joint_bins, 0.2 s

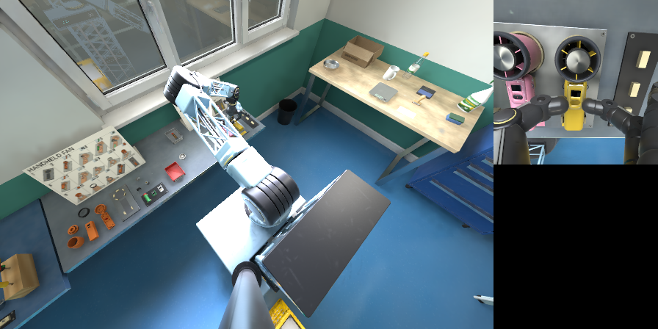R joints -1 77 -48 84 66 49 20, 718 -374 66, 0 -4 -100, 1 -100 4, 17, tips 0 -22 158, 30 116 164, 0 19 160, -30 116 164. Torso joints 632. Camera -12 160 1025, 36 -32 -88, -67 -75 0

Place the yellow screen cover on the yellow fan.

128 129 129 128 128 127 128 23 128 128 128 128 128 128 128 128 128 128 128 128 128
